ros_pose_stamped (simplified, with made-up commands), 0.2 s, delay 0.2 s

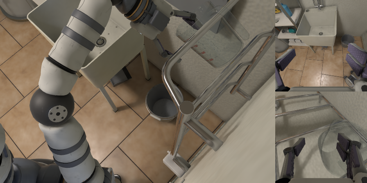R 358 -468 1261, -9 -71 -70, 72 -53 44, 81. L 312 233 1170, 69 -32 -65, -54 -82 -18, 120. Camera 14 -420 1773, 37 12 -92, 6 -99 -10
right_pose: {position: {x: 0.3575, y: -0.4677, z: 1.2605}, orientation: {x: 0.855, y: 0.347, z: -0.189, w: 0.336}}
right_gripper: {position: 0.0815}
left_pose: {position: {x: 0.3120, y: 0.2326, z: 1.1704}, orientation: {x: 0.859, y: -0.297, z: 0.415, w: 0.041}}
left_gripper: {position: 0.1200}

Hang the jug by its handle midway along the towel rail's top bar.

right_pose: {position: {x: 0.3765, y: -0.4006, z: 1.2760}, orientation: {x: 0.855, y: 0.347, z: -0.189, w: 0.337}}
right_gripper: {position: 0.1107}
left_pose: {position: {x: 0.3122, y: 0.2327, z: 1.1702}, orientation: {x: 0.859, y: -0.297, z: 0.415, w: 0.041}}
